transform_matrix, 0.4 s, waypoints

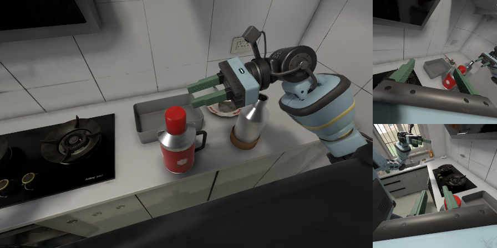R 395 -116 377, 11 96 -27, 99 -11 1, 39. L 417 312 450, 72 -63 -29, -63 -77 12, 96. Base. Head -16 49. Camera 125 -21 610, 63 -18 -76, -27 -96 0
right matrix: 0.016 0.994 0.108 0.395 0.270 -0.109 0.957 -0.116 0.963 0.014 -0.270 0.377; gripper: 0.039
left matrix: 0.299 -0.625 0.721 0.417 -0.092 -0.771 -0.630 0.312 0.950 0.122 -0.288 0.450; gripper: 0.096
base: 0.000 0.000 0.000
head: -0.271 0.858

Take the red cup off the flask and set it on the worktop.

right matrix: 0.193 0.946 0.260 0.424 0.530 -0.323 0.784 -0.181 0.826 -0.013 -0.563 0.237
left matrix: 0.414 -0.664 0.623 0.504 -0.298 -0.745 -0.596 0.220 0.860 0.061 -0.507 0.392
